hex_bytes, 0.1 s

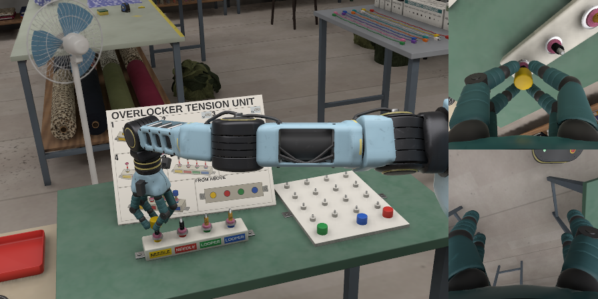R 829 490 1140, 0 100 0, -100 0 3, 112, tips 19 -66 131, 19 66 131, -19 66 131, -19 -66 131. L -197 681 1086, 1 100 0, 92 -1 -39, 10, tips 19 14 131, 19 -12 130, -19 -12 131, -19 12 131. Base. Camera 770, -2 42 91, 100 5 0

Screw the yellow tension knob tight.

8008008008008008000008008008008008008008008008008008008007FC8007F380A808579B8D800800800800800800800800800800800800800800800
